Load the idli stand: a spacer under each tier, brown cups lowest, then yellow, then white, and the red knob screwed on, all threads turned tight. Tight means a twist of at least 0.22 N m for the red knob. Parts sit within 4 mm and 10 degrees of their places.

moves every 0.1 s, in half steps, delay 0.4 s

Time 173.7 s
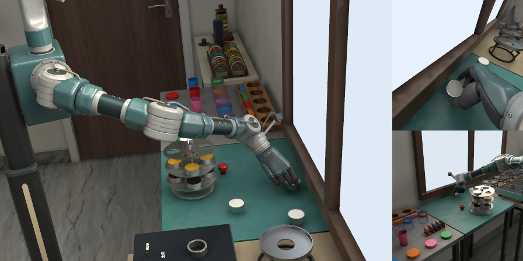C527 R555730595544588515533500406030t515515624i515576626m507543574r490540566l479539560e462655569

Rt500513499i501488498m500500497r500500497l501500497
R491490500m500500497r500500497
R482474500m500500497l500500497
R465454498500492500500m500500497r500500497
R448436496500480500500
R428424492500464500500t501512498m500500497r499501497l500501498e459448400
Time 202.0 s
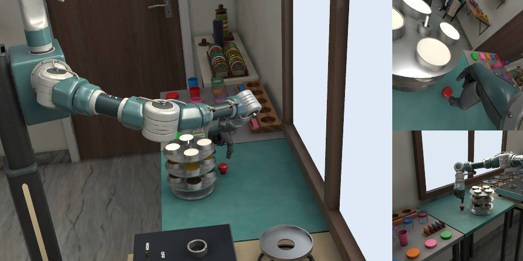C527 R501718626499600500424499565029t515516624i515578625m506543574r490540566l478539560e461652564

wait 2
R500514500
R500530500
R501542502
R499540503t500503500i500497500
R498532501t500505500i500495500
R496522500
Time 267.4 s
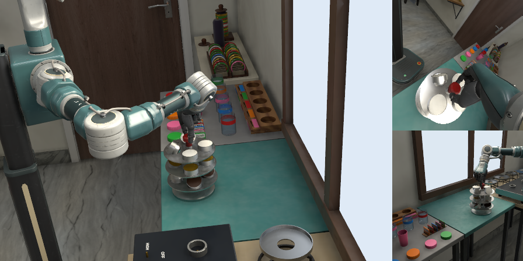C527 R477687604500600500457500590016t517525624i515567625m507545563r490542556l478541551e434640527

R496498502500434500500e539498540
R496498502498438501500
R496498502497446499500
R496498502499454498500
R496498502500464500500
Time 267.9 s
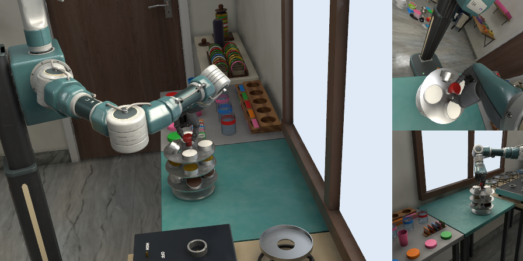C527 R476688604500600500414500552016t515525624i515567625m507545563r490543556l478541551e445643537

R496498502500472500500
R496498502500482500500e506494508
hold
hold
hold
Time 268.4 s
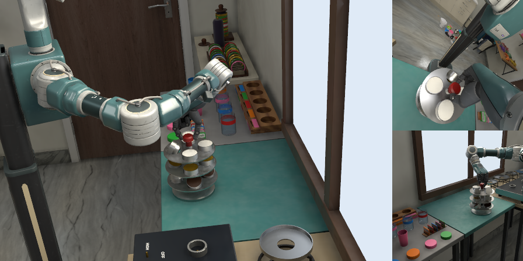C527 R476688604500600500400500510016t515525624i515567625m507545563r490543556l478541551e451642545

Rt499512497i502489497
R497498504499502498500t501500500i500499500
R497498504499524498500t500499500i500501500
R497498504499552498500t500499500i500501500
R497498499500584500500t499498500i500502500
R497498499502604499500t500498500i500502500
R498500496502616499500t500495500i500506500m500499504r500498504l500500502e428490427
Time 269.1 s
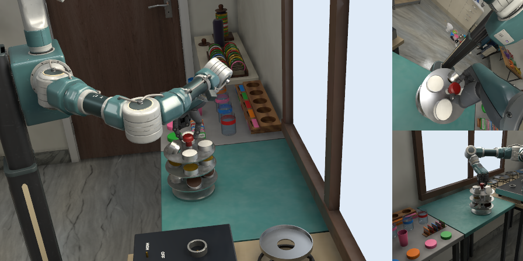C527 R476688604500600500400500502017t515524624i515567625m507545563r490543556l478541551e452642546

R497498499502620499500m500499506l500499503
R498498501502620499500t500497500i500504500m500500506r500498507l501498506
R498500501502618499500m499500506r500500504l500499503
R500500500502616499500m499500505r500500504
R497500499502612499500m500499504r500500502l500500502
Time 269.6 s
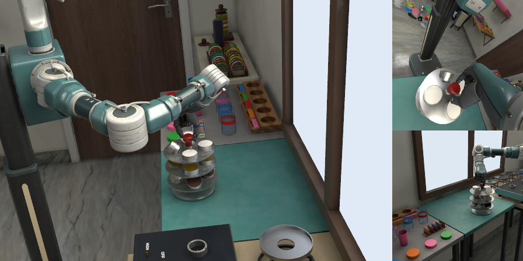C527 R476687604501600499425501566023t515520624i515571625m507545564r490543556l478541551e442641534

R498498501502602499500t500501500m500500502r500500502
R496498502502594499500r500500502
R498500501502590499500l501500502
R496500502500588500500r500499501
R496498502500588500500
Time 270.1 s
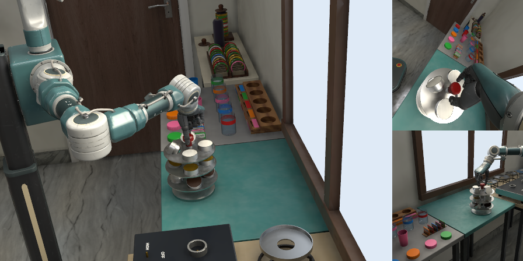C527 R477687604500600499516501599027t515517624i515575625m506544573r490541564l478540556e422637520

R496498502499592498500
R498498501499598498500
R498498501499602498500e573516536
R499498503500610500500
R499498503500612500500t500503500i500497500e604518570
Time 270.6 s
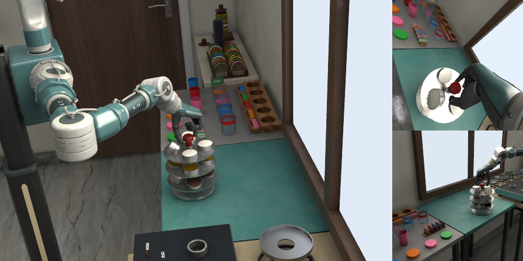C527 R476687604500600499580501560026t515518624i515575625m506544574r490540566l479540559e417636518

R498500501500598500500t500505500i500495500
R497498499497574499500i500495500
R496498500497542499500t500504500i500495500
R496500500498514501500t500504500i500495500
R496500500498492501500t500504500i500495500
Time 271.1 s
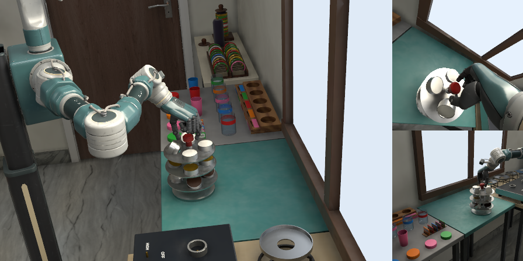C527 R476687604500600501597500475026t515519624i515575625m506544574r490540566l479540559e435640529

R497500499498476501500t500501500i500498500
R498500501498462501500t500504499i501495499r500500499
R498500501498448501500t500509498i501490497m500500497r500500497l500500497
R498500501500432500500t500511497i502489497
R496500502501418502500m500500497r500500497
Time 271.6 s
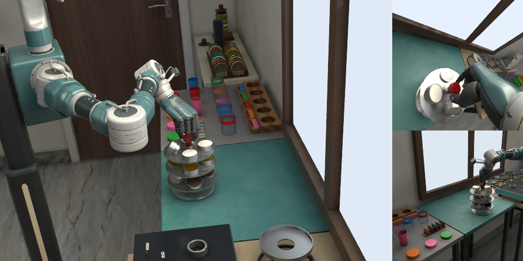C527 R476687604501600500584499446017t515524625i515569626m506544574r490540566l479540559e444642536

R496498502501406502500t499512497i501489497m500500497r500500497l501501498
R497498504500400500500t499511498i501488497m500500497l501501498
R497498504502400499500m500500497r500500497l501501498
R496498502503404501500m500500497l500500498
R497498504503408501500m500500497r500501497l500500498
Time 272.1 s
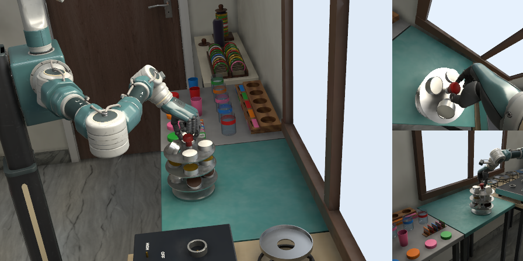C527 R477687604500600499600500491016t516525624i516568625m506544571r490540563l479540556e431640526

R497498504502410499500
R497498504502412499500m500500497r500501498l500501498
R497498504500408500500
R497498504500404500500
R497498504500396500500m500501499r499501499e561512529
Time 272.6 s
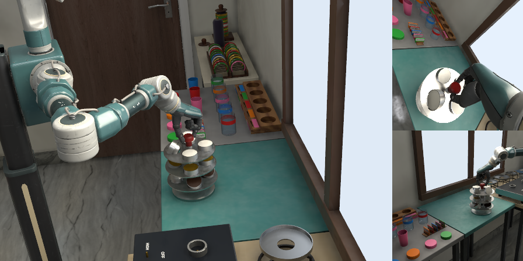C527 R477687604500600499574501568016t515525624i515568625m506544566r490540559l479541553e416636518

R496498502500388500500
R495498503500382500500e584512553
R495498503500380500500r500502499
R495498503498382501500
R495498503497386499500e574510567
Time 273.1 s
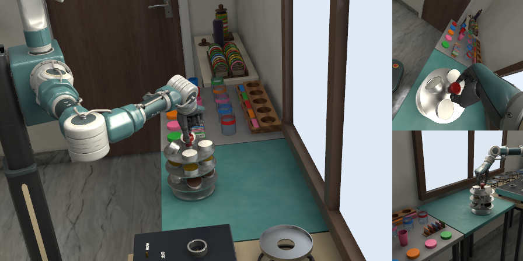C527 R477687604500600499503501600016t515525624i515568625m506544563r490541557l478542551e424638521

R495498503497396499500
R495498503497412499500
R496498502498430501500
R496498502497448499500
R496498502499466498500e514498518
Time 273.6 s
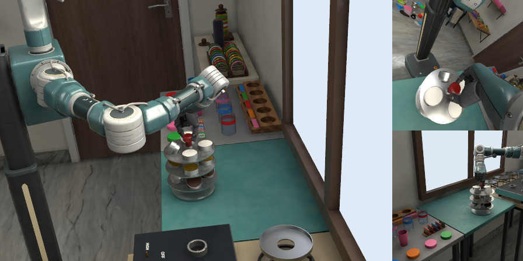C527 R476687604500600500417500556017t515524624i515567625m506545562r490543556l478542551e444641536

R496498502499484498500
hold
hold
R497500504t500507499i501494499
R497500504499502498500t500501500i500499500
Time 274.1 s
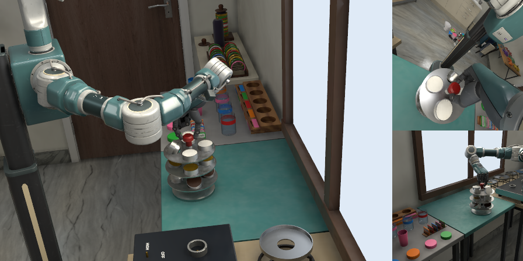C527 R476687605500600500400500504017t516524625i515567625m506545562r490543556l478542551e452642546

R499500503500524500500t500499500i500501500
R498500501500552500500t500498500i500501500
R497500499500584500500t499498500i500502500
R497498499502606499500t500497500i500502500e444492437
R499498498502616499500t500495500i500506500m500499504r500499502l500499502
R499498498502618499500t500496500m500498507r500498506l500499503
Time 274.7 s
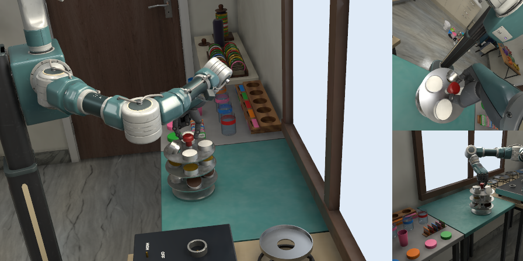C527 R476687605500600500401500512019t516523625i515569625m506545562r490543556l478542551e452642545

R497498499502620499500t500498500m500499509r500499504l501497504
R498498501502620499500r500497504l501499505
R498498501502616499500m500501504r500498504
R498500501501610497500m500500502l500500503
R498498501501602497500m500500502
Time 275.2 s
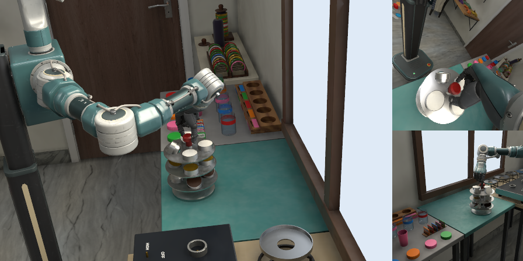C527 R477687604500600499448501586026t516517625i515575625m506543568r490542560l478541554e438640531

R498498501502594499500r500500502l500500502
R496498502502590499500
R496500502500588500500
R496500502500588500500r500501501
R498500501500592500500
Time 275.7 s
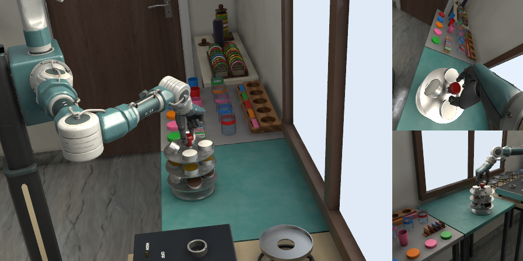C527 R477687604501600499539501592027t516517625i515575625m506543574r490540564l478539559e419637519

R498498501500598500500
R498498501499604498500
R498498501499610498500e595516556
R498498501499610498500t500504500i500497500
R498496501499596498500t500506500i500495500
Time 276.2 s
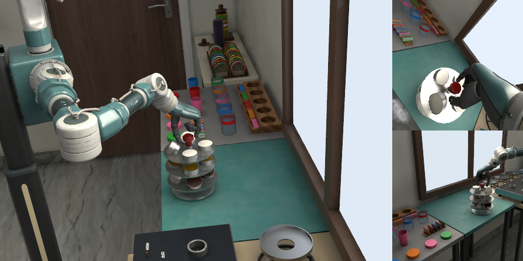C527 R476687604500600499592500539027t516517625i515575625m506543574r490540566l478539560e418636519

R496500502498574501500t499506500i500495500
R496500500498542501500t499505500i500495500
Rt500505500i500495500
R496498500498492501500t500500499i500495500
R498500501498476501500t500503499i500498499
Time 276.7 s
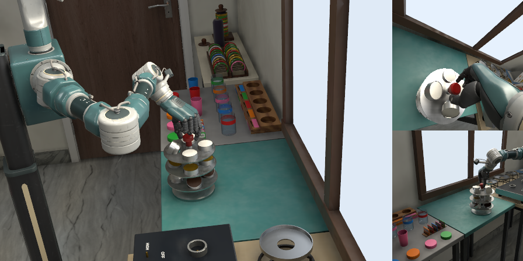C527 R477687604501600501589499455021t516522625i515572625m506543574r490540566l478539560e440641532

R498500501498462501500t500507498i501494498m500500499r500500499l500500499
R496500502500448500500t500513498i501491498m500500497r500500497l501500497
R498498501500432500500t500514497i501489497
R498498501500418500500m500500497r500500497
R498498501501406502500t500512497m500500497r500500497l501500498
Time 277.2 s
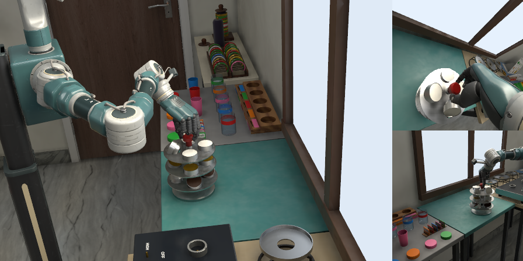C527 R477687604501600499588499453018t515523624i515568625m506543574r490540566l478539560e443642535

R498498501501400502500m500500497l500500498
R498498501502400499500m500500497r500500497l500500498
R499498503502404499500t499511498m500500497r500500497l500500498
R499498503502408499500
R499498503502410499500m500500497r500501497l500501498
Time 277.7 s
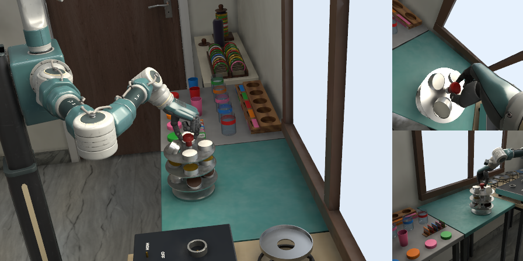C527 R477687604499600499599501517016t516525624i515568625m506544569r490540562l479540556e427639523

R499498503502412499500
R499498503500408500500
R499498503501400502500t498511497m500501498r499501499l500501498
R497498504501392502500
R497498504500386500500e576514541
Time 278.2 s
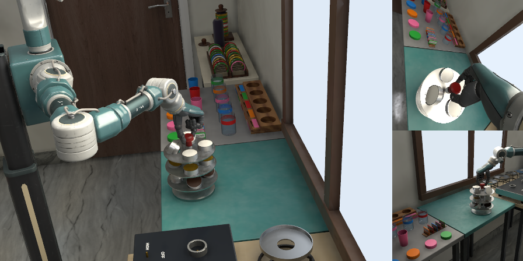C527 R477687604501600499556501583016t516525625i515568625m507544565r490540558l479540553e416636518

R497498504500382500500r500502499
R497496504498380501500
R496498505498382501500e587510572
R496498505498386501500
R496496505498396501500
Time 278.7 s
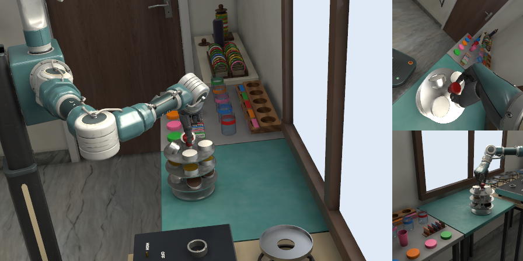C527 R477687604501600500471501596016t515525624i515568625m507545563r490542556l478541551e428639524

R496498505496412502500
R496498505496430500500
R496498505497448499500
R496498505498468501500
R496498505498484501500
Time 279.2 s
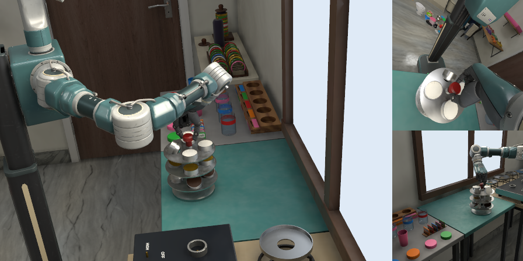C527 R477687604501600501406500533016t515525624i515568625m507545563r490543556l478541551e447641539

hold
hold
R496498502500500500500
hold
hold
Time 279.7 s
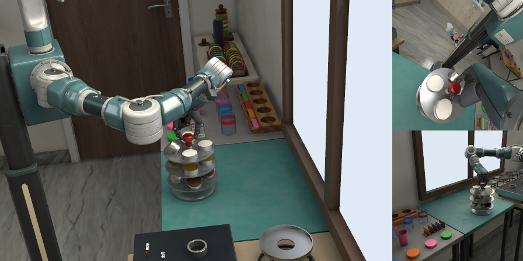C527 R476687604500600500400500502016t515525624i515568625m507545563r490543556l478541551e452642546

hold
Rt498510498i502490498
R496498505497502499500t499504499i501496499e499492498
R496498505497524499500t500499500i500501500e491486487
R496498505498552501500t500499500
R496498502500584500500t500499500i500502500
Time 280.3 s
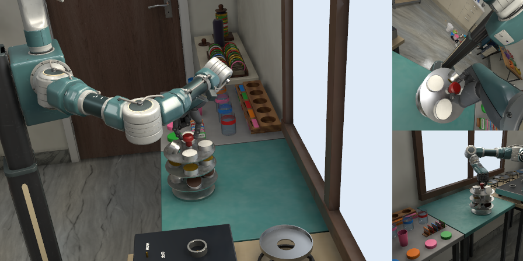C527 R476687604500600501400500502016t515525624i515568625m507545563r490543556l478541551e452642546

R497498499500604500500t500498500i500502500
R499498498500616500500t500496500i499505500m500500501
R497496499502620499500t500495500m500499505r500499502l500499501
R498498501501620497500t500496500i500503501m500500506r500498506l500498505
R498498501501620497500t500499500i500502501m500500506r500498504l500499504
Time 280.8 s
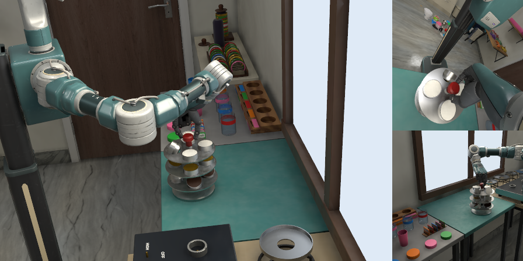C527 R477687605500600499409501541020t515522625i515570625m507545563r490543556l478541551e449641541

R498500501502616499500i501501500m500500506r500499506l501499506
R497498499502610499500m500499505r500499505
R496498502502604499500r500499505l501499504
R496498502502596499500m500500502r500500502l500500502
R496500502502592499500r500500501l500500501
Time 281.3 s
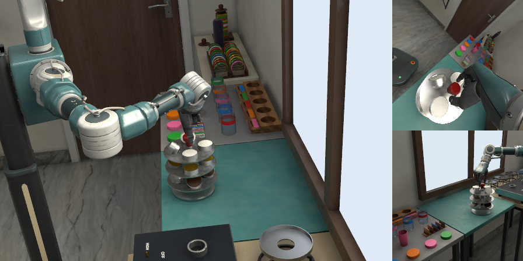C527 R477687605501600499487501599027t515518625i515575626m507544569r490541561l478540555e429639525

R496500502500592500500
R496500502500592500500
R498498501500594500500
R498498501500600500500
R499498503499606498500
